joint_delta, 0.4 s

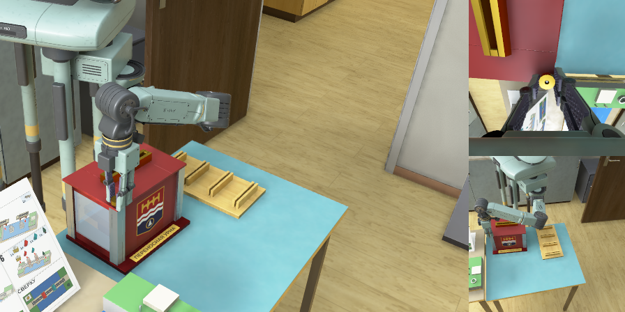R joints 26 107 67 92 71 111 167, 357 -470 978, 0 0 -100, 93 -37 0, 26. Torso joints 549. Base. Camera 675 -1481 1795, -5 84 -54, 99 13 11

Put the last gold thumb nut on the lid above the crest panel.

R489527526500476471231510
